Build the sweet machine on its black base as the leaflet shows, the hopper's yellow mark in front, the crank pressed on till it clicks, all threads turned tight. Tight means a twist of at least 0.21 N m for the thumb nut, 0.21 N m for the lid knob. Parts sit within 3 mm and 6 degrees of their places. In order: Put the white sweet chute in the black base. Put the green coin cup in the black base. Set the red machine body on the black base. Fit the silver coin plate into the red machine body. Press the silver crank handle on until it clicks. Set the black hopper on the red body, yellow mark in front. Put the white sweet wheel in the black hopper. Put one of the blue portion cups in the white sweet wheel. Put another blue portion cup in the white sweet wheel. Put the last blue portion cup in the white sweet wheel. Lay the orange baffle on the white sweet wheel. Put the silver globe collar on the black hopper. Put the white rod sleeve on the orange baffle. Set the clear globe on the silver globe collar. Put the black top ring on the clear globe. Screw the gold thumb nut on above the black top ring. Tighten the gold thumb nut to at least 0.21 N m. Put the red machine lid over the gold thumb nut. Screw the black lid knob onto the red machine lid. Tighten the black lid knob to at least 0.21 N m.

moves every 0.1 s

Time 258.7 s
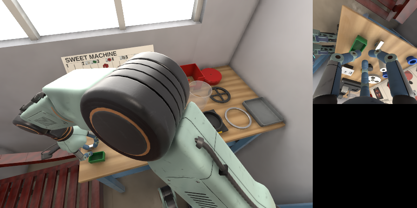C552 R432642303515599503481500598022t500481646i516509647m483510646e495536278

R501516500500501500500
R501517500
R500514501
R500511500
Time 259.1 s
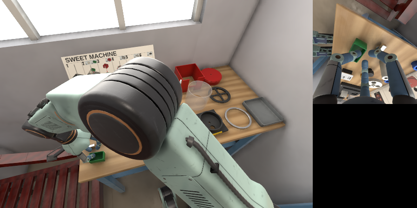C552 R432649303516599503482500598022t500481646i516509647m483510646e493538279

R500509500
hold
hold
R500500500t500505500i495497500m504497500
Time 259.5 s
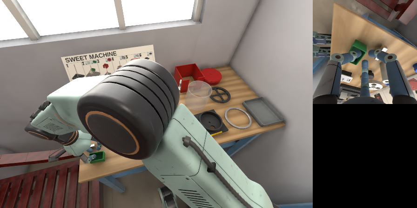C552 R432650303516599503482500598022t500481646i516509647m483510646e492539279

hold
Rt500505500i495497500
Rt500505500i495497499m504498500
Rt500505500i495497500m504498500
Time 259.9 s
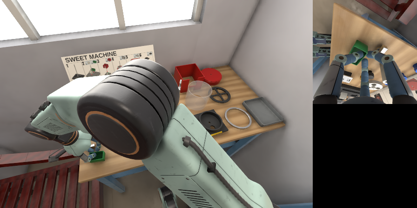C552 R432650303515599503481500598009t500488647i510506647m488507647e492539279

Rt500505500i495497500m504498500
Rt500500499i497499500m505497500
Rt500499499i500500499
Rm505497499
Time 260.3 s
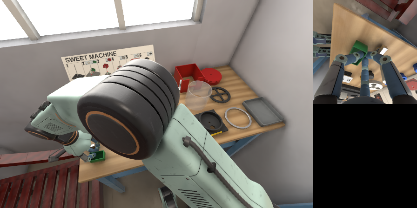C552 R432650303515599503481500598005t500488647i508505647m492505647e492539279

Rt500502500i497498499m502498499
Rt500507497i491494495m507496495
Rt500512495i485491492m512493492
Rt500514493i483490489m516491489
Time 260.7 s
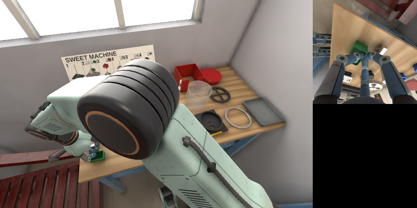C552 R432650303515599503481500598001t500489646i506504646m494504646e492539279

hold
hold
R505491503
R511481508500499500500
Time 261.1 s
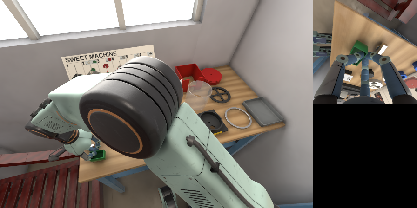C552 R433649303515599503481500598000t500490646i505504646m494504646e493538279

R524479517
R535482525500498499500
R541486530
R543488532500499500500
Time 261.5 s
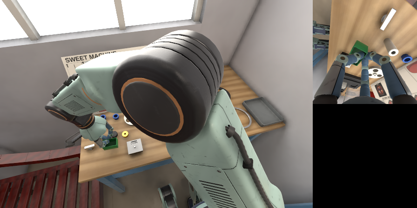C552 R449640315516599503479500598000t500490646i505504646m494504646e504531281

R543490532500499500500
R544492533500498499500
R543494532
R544495532500499499500
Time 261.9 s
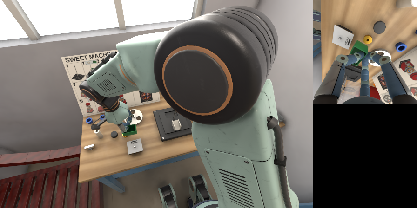C552 R468637329515599503477500597000t500490646i505504646m494504646e515526284

R544495532500499500500
R544496531
R544498531501499499500
R545500530
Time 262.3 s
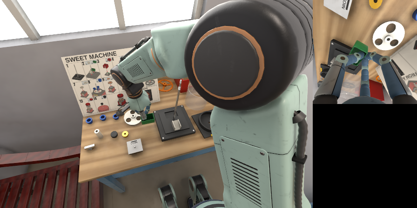C552 R487636343515599504476500597000t500490646i505504646m494504646e524523286

R546501529
R546503527
R544506522500499500500
R540508517
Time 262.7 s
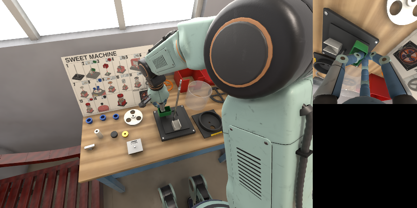C552 R505637352515599503475501597000t500490646i505504646m494504646e530523289

R530508510
R519507503
R508504501
R502501500
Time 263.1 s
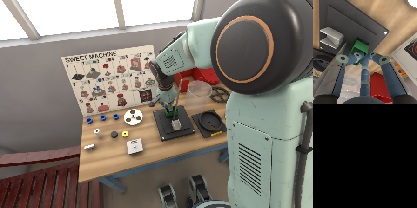C552 R514640355515599504475500597000t500490646i505504646m494504646e533523290

hold
hold
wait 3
R500501500499500499500
R500503500497500497500
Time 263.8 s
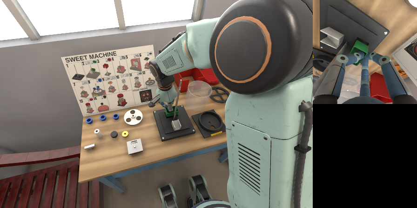C552 R514640355516599503475501597000t500490646i505504646m494504646e533524291

R499505501495499496500
R499506501495499495500
R499506501496499496500
R500506500
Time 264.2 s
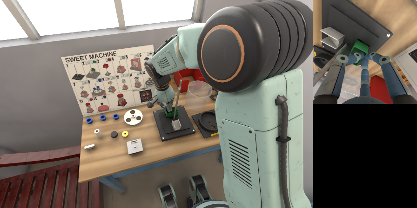C552 R514643355522597496474510596000t500490646i505504646m494504646e530527295

R500504500
hold
R498500501
R497500502
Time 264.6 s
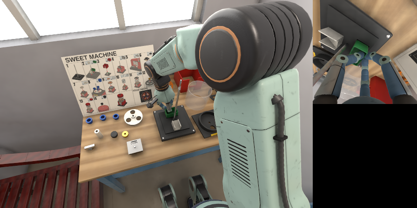C552 R513644355522597496474509596000t500490646i505504646m494504646e529528296

hold
R499501501500500501500
R500501500501500502500
R501501499503500503500
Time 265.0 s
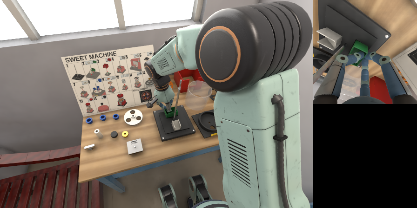C552 R513644355521598497474508596000t500490646i505504646m494504646e530528296

R501501498504500504500
R502502498504500504500
R501503499503500503500
R500504499
